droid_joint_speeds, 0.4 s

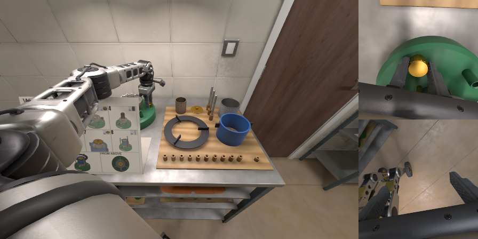R joints 137 103 -115 134 -81 112 -145, 250 -379 214, 0 0 -100, 0 -100 0, 110. L joints 83 51 -92 39 -90 84 -80, 519 526 81, -4 5 -100, -93 -36 2, 33. Torso joints 459. Base. Head 33 41. Camera 110 46 480, 63 41 -66, 54 -84 0

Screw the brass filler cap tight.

[0.00, 0.00, 0.00, 0.00, 0.00, 0.00, 0.00, 0.00, 0.00, 0.01, 0.01, 0.02, -0.02, 0.00, -0.02, 0.56, 0.000, 0.000, 0.000, 0.000, 0.00, 0.00]
